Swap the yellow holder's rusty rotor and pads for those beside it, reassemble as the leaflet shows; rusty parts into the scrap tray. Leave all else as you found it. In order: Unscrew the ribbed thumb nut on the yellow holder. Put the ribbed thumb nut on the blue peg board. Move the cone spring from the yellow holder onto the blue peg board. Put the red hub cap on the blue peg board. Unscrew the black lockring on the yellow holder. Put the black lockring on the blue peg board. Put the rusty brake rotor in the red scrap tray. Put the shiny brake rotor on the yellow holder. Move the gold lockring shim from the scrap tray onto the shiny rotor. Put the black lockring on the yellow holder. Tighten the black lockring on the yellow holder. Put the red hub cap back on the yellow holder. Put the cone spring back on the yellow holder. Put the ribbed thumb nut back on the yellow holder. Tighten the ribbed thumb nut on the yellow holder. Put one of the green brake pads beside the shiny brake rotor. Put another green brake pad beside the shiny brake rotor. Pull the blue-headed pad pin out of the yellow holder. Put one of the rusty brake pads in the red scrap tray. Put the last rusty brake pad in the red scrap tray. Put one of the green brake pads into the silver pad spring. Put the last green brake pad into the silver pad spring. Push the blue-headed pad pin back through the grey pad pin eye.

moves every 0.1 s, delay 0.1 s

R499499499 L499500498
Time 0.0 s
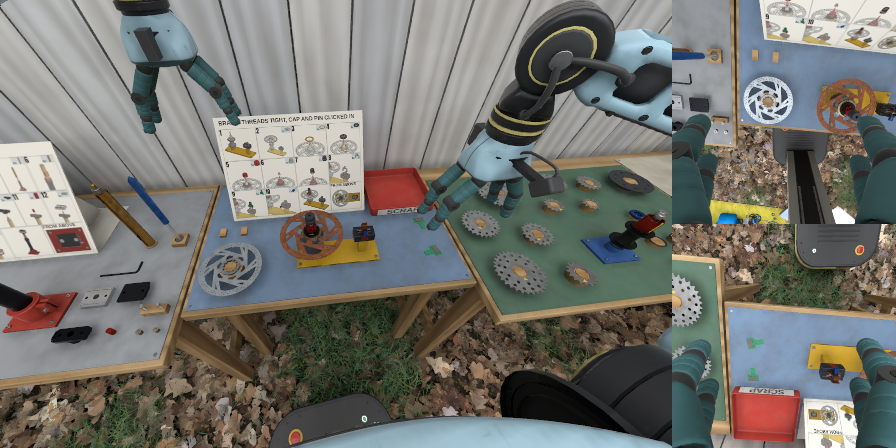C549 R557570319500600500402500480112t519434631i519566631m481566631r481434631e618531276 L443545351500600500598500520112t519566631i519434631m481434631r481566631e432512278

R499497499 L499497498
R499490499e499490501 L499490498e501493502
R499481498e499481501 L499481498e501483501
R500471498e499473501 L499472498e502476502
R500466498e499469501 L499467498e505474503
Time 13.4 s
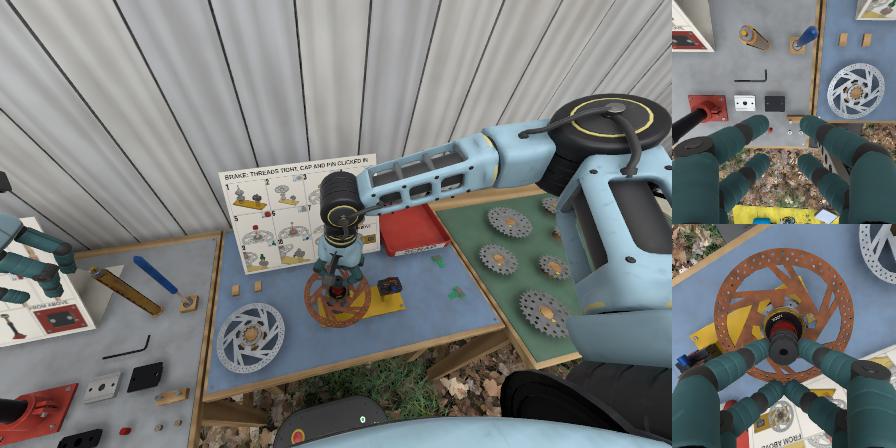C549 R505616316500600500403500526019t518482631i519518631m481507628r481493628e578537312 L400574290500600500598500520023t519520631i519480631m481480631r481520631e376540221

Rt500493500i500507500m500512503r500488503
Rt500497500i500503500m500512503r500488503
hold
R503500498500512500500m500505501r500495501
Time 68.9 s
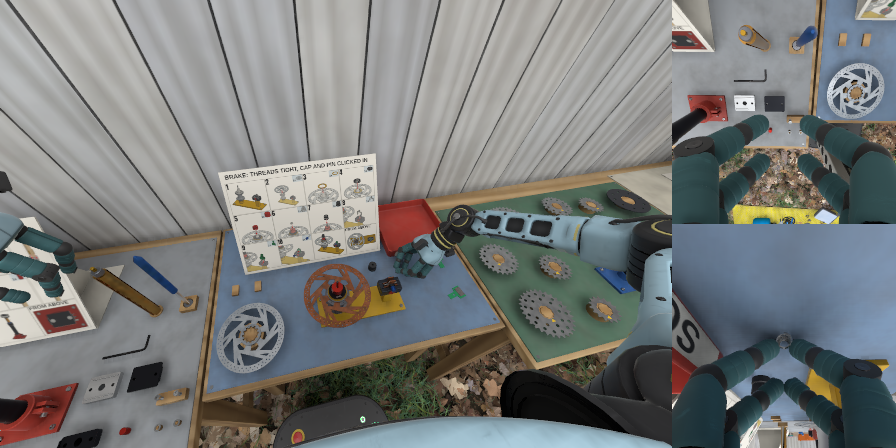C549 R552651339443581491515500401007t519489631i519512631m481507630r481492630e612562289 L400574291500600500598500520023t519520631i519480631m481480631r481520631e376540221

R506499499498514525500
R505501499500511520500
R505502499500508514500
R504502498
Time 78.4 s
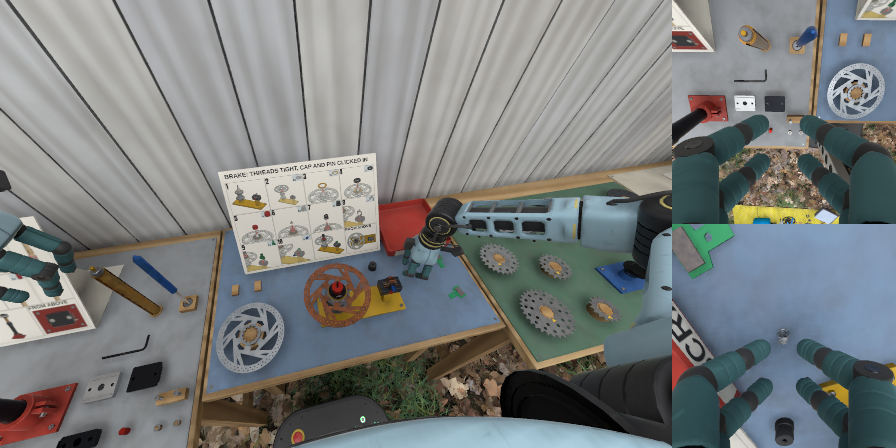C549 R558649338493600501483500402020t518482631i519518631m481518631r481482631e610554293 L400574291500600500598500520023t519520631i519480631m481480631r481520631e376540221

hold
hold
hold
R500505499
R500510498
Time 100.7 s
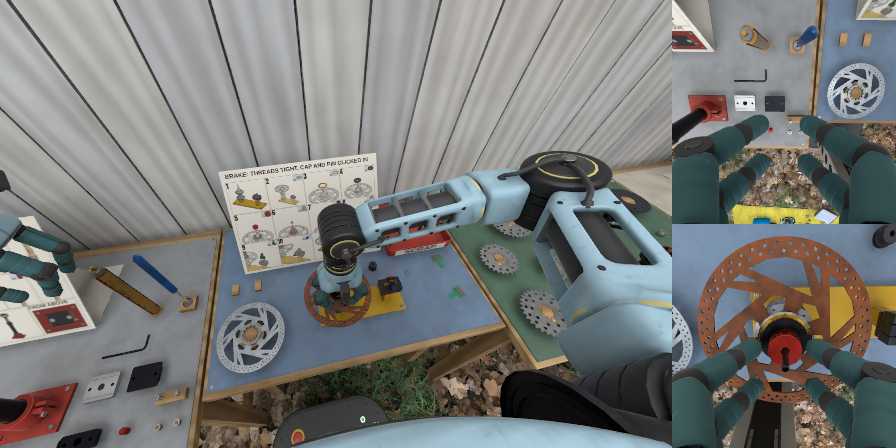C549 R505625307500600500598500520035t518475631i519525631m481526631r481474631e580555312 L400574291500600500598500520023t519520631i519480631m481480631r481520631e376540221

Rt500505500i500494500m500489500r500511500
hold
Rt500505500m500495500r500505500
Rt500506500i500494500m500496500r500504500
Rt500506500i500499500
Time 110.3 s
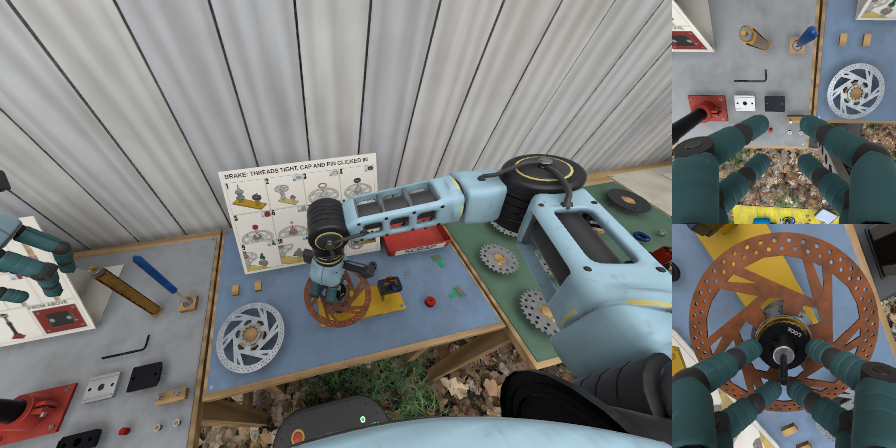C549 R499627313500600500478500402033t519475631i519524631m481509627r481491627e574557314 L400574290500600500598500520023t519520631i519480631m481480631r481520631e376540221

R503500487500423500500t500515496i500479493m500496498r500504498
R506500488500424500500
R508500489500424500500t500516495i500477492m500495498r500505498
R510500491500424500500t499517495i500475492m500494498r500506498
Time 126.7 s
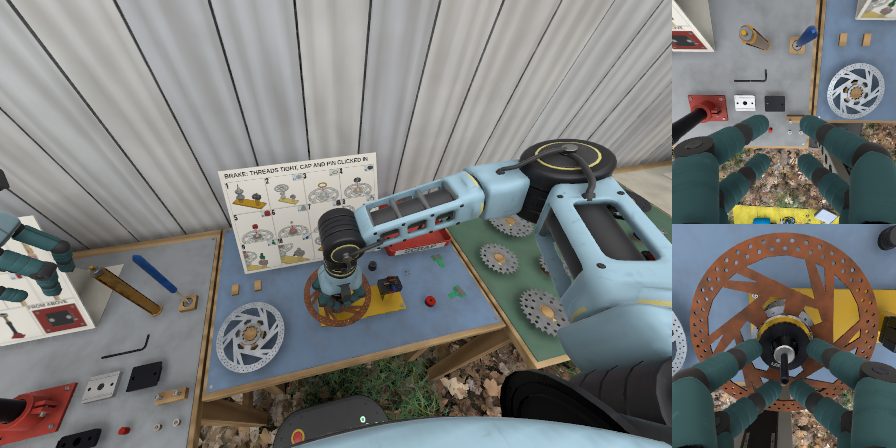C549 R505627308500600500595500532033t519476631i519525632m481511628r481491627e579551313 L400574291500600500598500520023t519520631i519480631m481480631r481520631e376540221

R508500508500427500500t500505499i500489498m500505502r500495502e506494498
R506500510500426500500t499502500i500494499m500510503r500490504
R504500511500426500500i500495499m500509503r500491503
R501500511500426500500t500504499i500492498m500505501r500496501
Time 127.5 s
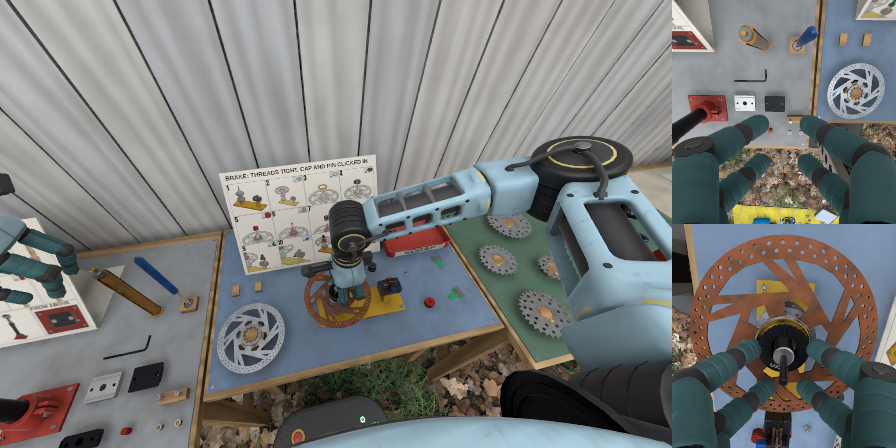C549 R508629314500600500463500593033t519475631i519525631m481517629r481485629e581549312 L400575291500600500598500520023t519520631i519480631m481480631r481520631e376541221

R492499506500426500500t500512497i500481494m500492497r500507497
R492499504501438500500t500510497i500484495m500498499r500501499
R495500502501460500500t500508498i500487497m500505502r500495502
Rt500506499i500490498m500508503r500493503e495497501
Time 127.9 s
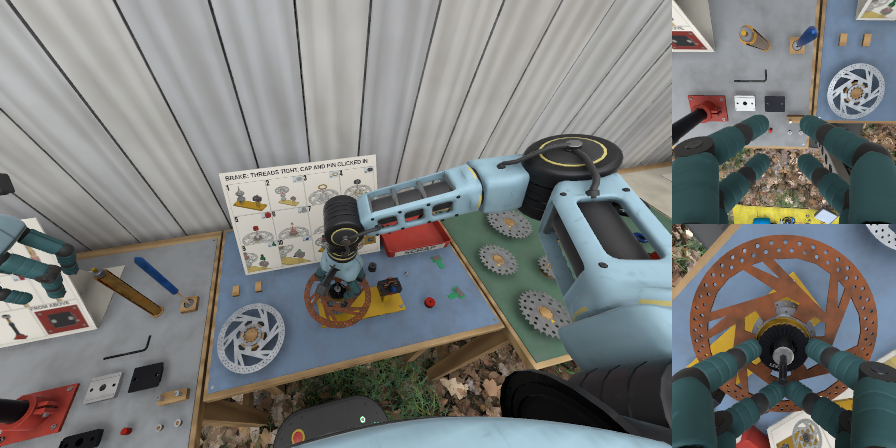C549 R506628316500600500408500539032t519475631i519524631m481508626r481494626e578549313 L400575290500600500598500520023t519520631i519480631m481480631r481520631e376541221

Rt500505499i500492498m500508503r500492503
Ri500492498m500506502
hold
R501500499t500508498i500489497m500498499r500502499
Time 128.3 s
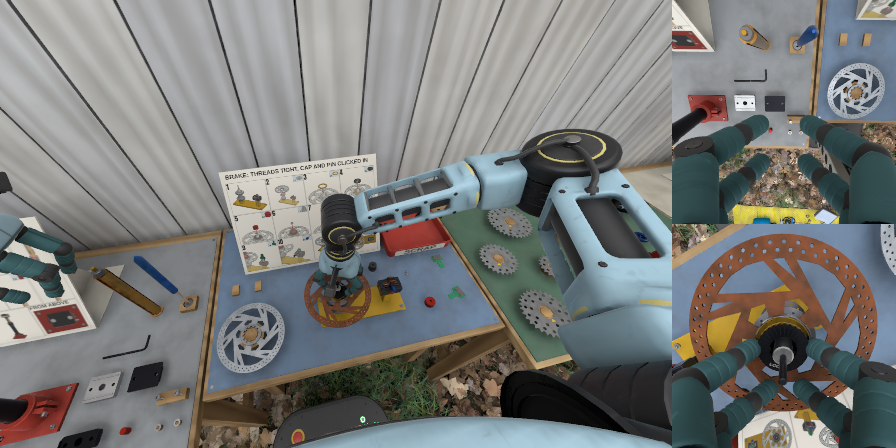C549 R505628317500600500403500523033t519475631i519524632m481516629r481486629e577548313 L400574291500600500598500520023t519520631i519480631m481480631r481520631e376540221

Rt500509498i500486496m500495498r500505498
Rt500510498i500485496m500494498r500506498
Rt500505499i500492498m500498500r500502500
Rt500499500i500501500m500503501r500497501
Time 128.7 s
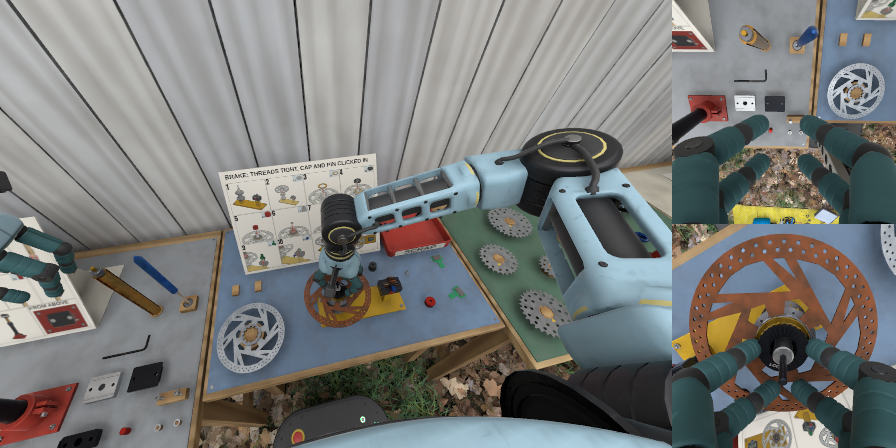C549 R505628317500600500403500523033t519475631i519524631m481513628r481490628e577547313 L400574291500600500598500520023t519520631i519480631m481480631r481520631e376540221

Rt500497500i500502500m500507502r500493502
Rt500495500i500504500m500508501r500492501
Rt500492500i500508500m500514502r500484502
Rt500494500m500513501r500485501
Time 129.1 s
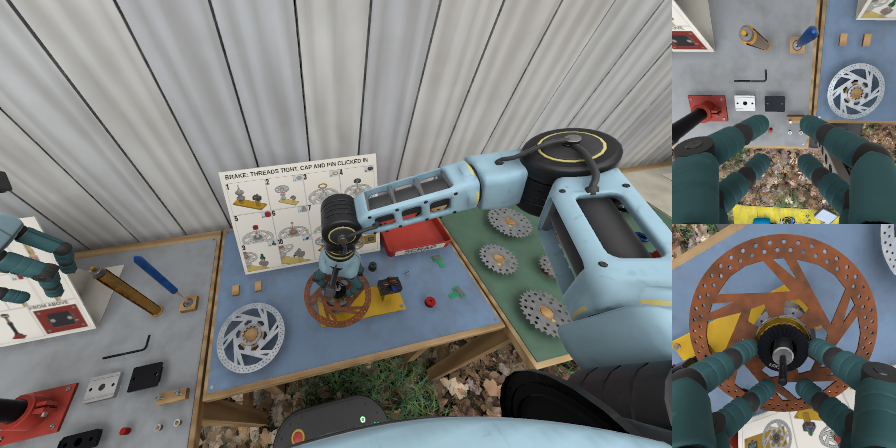C549 R505628317500600500403500523040t519471631i519527632m481519630r481484629e577547313 L400574291500600500598500520023t519520631i519480631m481480631r481520631e376540221

Rt500498500i500505499m500511501r500487501
Ri500501500r500492501
R503499499500512500500
R506499497500534500500
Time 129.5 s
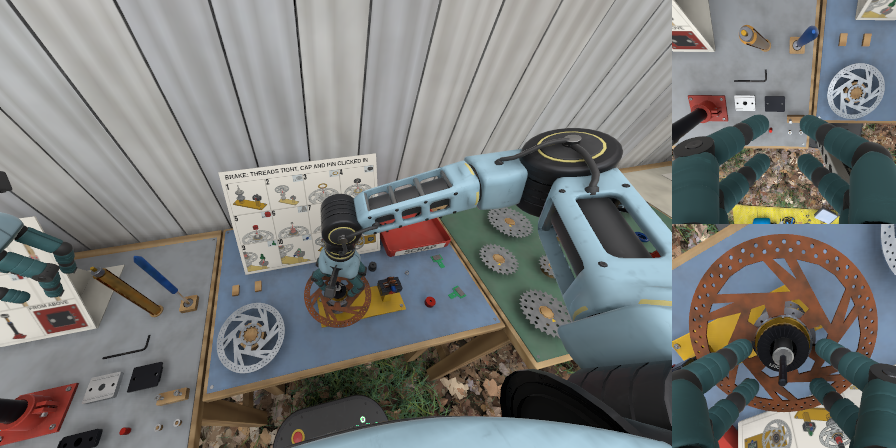C549 R505628317500600500403500524049t519468631i519533631m481530631r481470631e577547313 L400574291500600500598500520023t519520631i519480631m481480631r481520631e376540221

R509499495500554500500m500501500
R510500493500566501500
R509500491500571501500e509501497
R507500490500572500500e507501498
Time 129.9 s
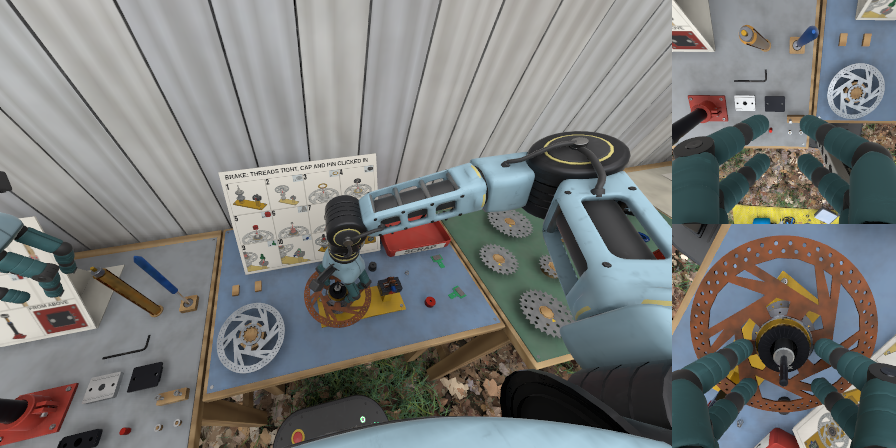C549 R507628315500600500431500572048t519468631i519532631m481531631r481469631e579548313 L400574290500600500598500520023t519520631i519480631m481480631r481520631e376540221

R505499488500573500500e503500499
R503499488500573500500
R501500488500573500500
R498500488500573500500
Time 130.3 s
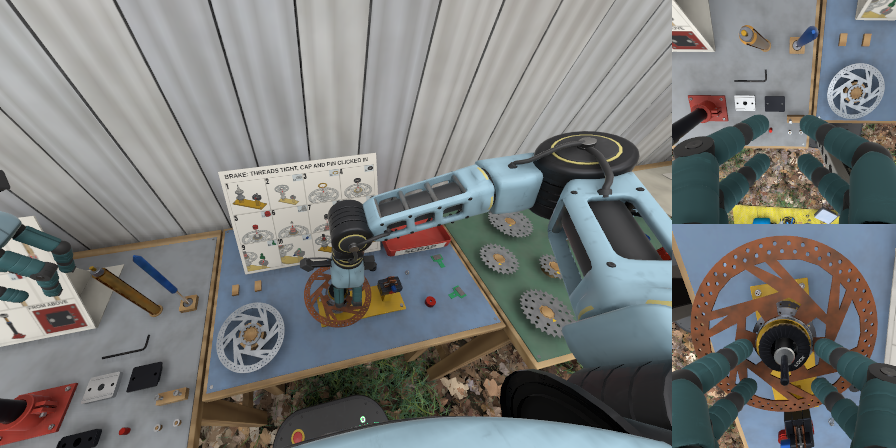C549 R509627312500600500504500600048t519468631i519532631m481531631r481468631e581548312 L400574291500600500598500520023t519520631i519480631m481480631r481520631e376540221

R496500489500573500500
R494500490500574500500e495505502
R493500491500574500500e492505503
R491499493500574501500e491504503
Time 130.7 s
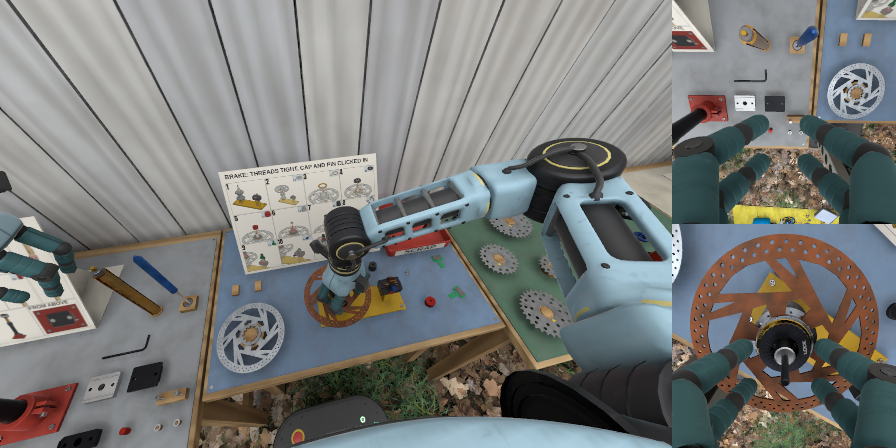C549 R507628309500600500575500566048t519468631i519532631m481531631r481468631e580550312 L400574291500600500598500520023t519520631i519480631m481480631r481520631e376540221

R490499495500573501500e489504503
R489500498500573500500
R489500500500573500500
R490500502500573500500
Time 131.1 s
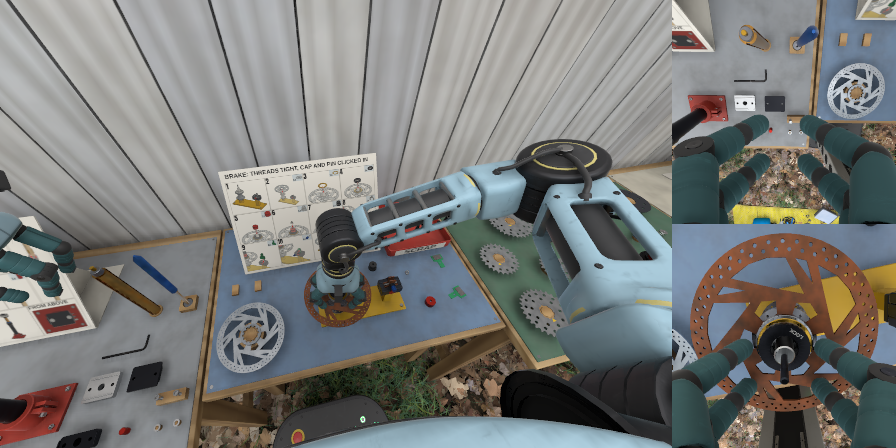C549 R503627307500600500600500490048t519468631i519532631m481531631r481468631e577551313 L400574291500600500598500520023t519520631i519480631m481480631r481520631e376540221

R491499505500573500500
R493500507500573500500
R494500508500573500500
R496500509501573500500e495503501
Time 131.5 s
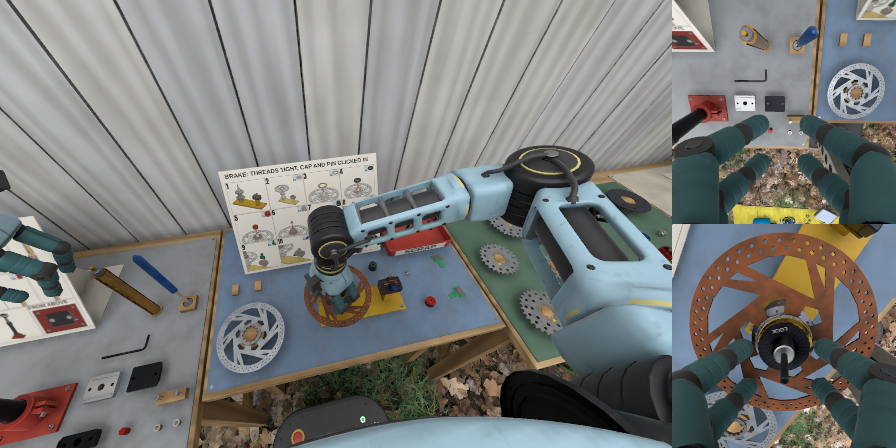C549 R500627309500600500561500421048t519468631i519532631m481531631r481468631e575554314 L400574291500600500598500520023t519520631i519480631m481480631r481520631e376540221

R498500510501573500500
R500499511501573500500
R501499509500561501500
R502499506500540501500
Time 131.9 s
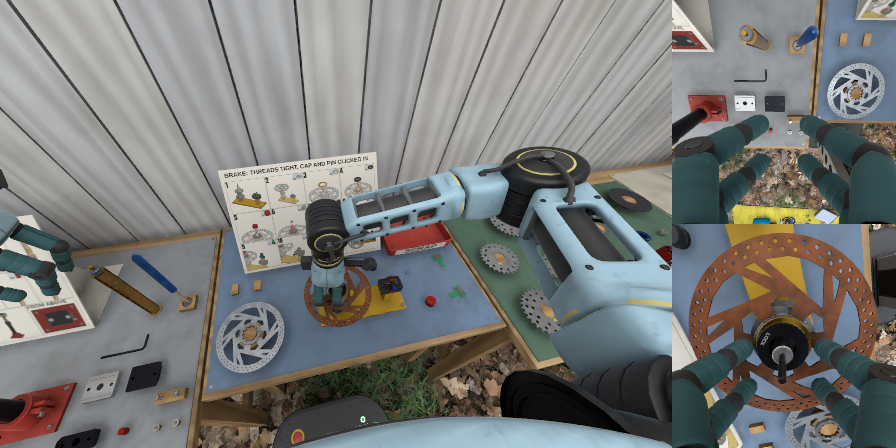C549 R499626313500600500485500401048t519468631i519532631m481531631r481468631e574554314 L400573290500600500598500520023t519520631i519480631m481480631r481520631e376540221

hold
R502500500500507500500
hold
R501500499
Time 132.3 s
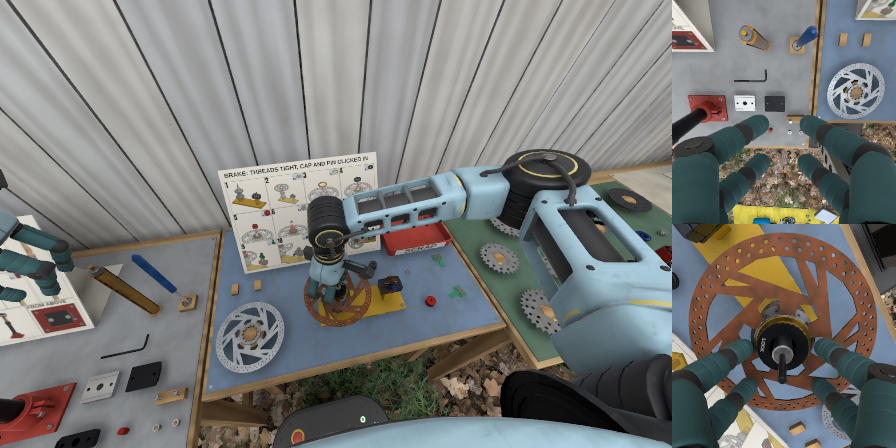C549 R500626314500600500461500408048t519468631i519532631m481531631r481468631e574555314 L400573290500600500598500520023t519520631i519480631m481480631r481520631e376540221

hold
Rt500506500i500494500m500496501r500505500
Rt500510500
Rt500505500m500495500r500505500
Rt500502500i500494500m500495500r500505500
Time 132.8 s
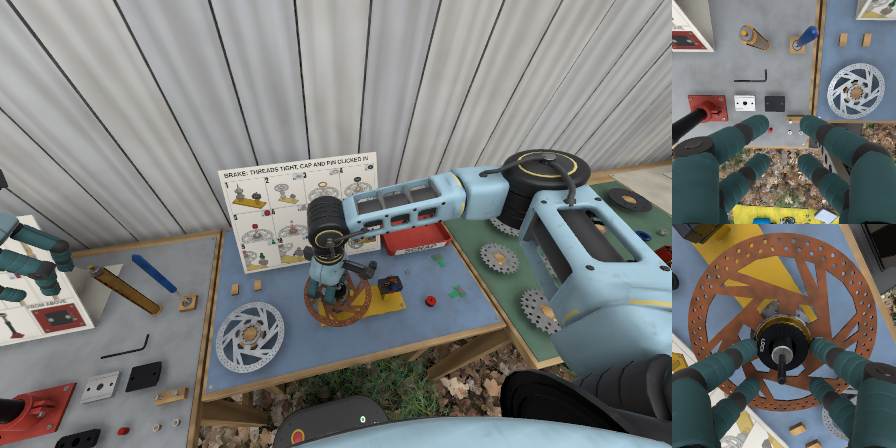C549 R500626314500600500461500408038t519473631i519528632m481529631r481472631e574555314 L400573290500600500598500520023t519520631i519480631m481480631r481520631e376540221

Rt500499500m500494500r500505500
Rt500507498i500491497m500492498r500508498
Rt500518494i500476491m500477492r500523492
Rt500528488i500463481m500465482r500535482
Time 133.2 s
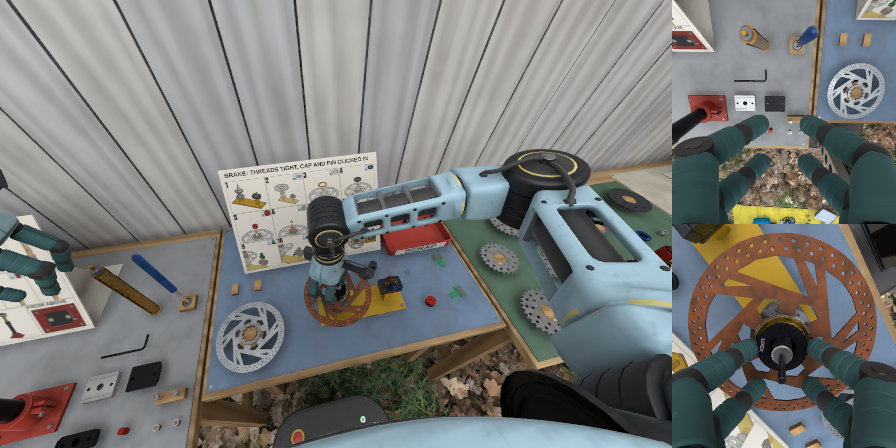C549 R500626314500600500461500408035t519474631i519525631m481522631r481478631e574555314 L400573290500600500598500520023t519520631i519480631m481480631r481520631e376540221

R501499499500496500500t500528488i500462480m500468482r500532482
R500499496500478500500t500527490i500463482m500483490r500517490
R500499492500456500500t500522493i500468486m500491496r500509496
R500499489500439500500t499519495i500472489m500494498r500506498
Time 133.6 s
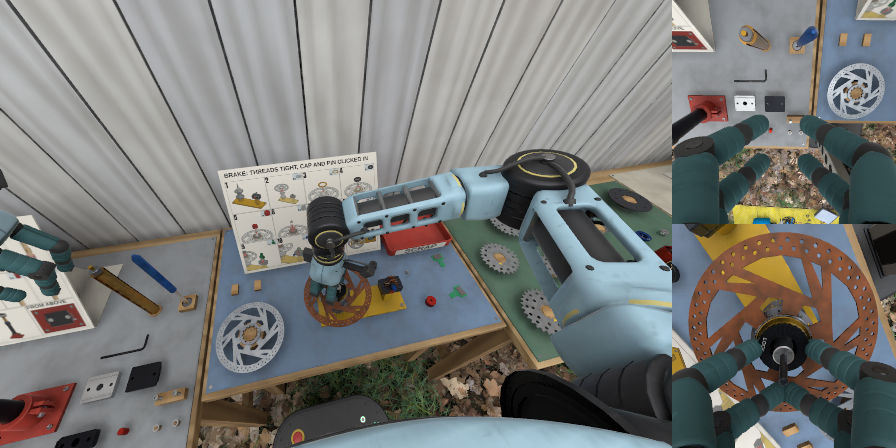C549 R499627313500600500473500404032t519476630i519524631m481505624r481495624e574555314 L400573290500600500598500520023t519520631i519480631m481480631r481520631e376540221

R502499488500431500500t499517495i500475491m500497499r500503499e499493500
R504499488500428500500t500515496i500478493m500499500r500501500e500492501
R506499489500427500500t500513497i500482494m500503501r500497501e503491500
R509499490500427500500t500510498i500485496m500505503r500495503
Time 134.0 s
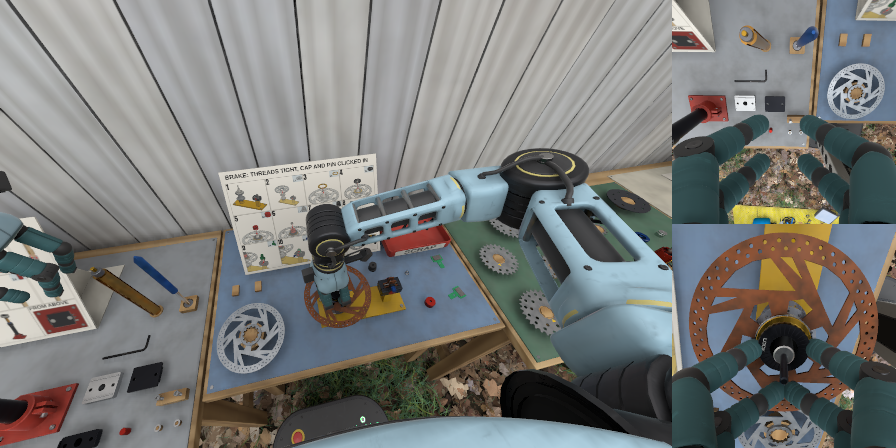C549 R500628310500600500545500411032t519476631i519524631m481507626r481493626e574554314 L400574290500600500598500520023t519520631i519480631m481480631r481520631e376540221

R510499492500427500500t500509499i500487497m500507503r500493503
R511499494500427500500t500508499i500488497m500507503r500493503
R512500496500426500500t500507499i500490498m500507502r500493502
R513500498500426500500t500505499i500491498m500506502r500494502e510494498
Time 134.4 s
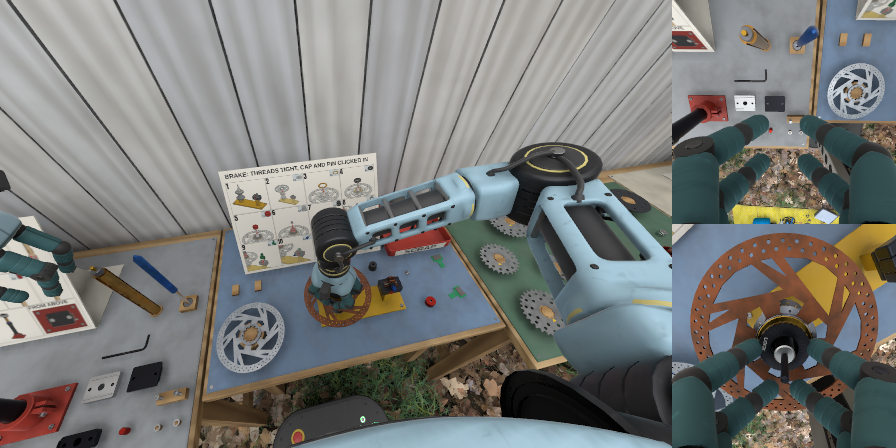C549 R503627308500600500596500472033t519476631i519525632m481513629r481487629e576552314 L400574291500600500598500520023t519520631i519480631m481480631r481520631e376540221

R513500501500427500500t500504499i500493498m500506501r500494501e511493497
R512500503500427500500m500505501r500495501e509493498
R511500505500427500500e509494497
R509500507500427500500t499506498i500489497m500498499r500502499e507492498
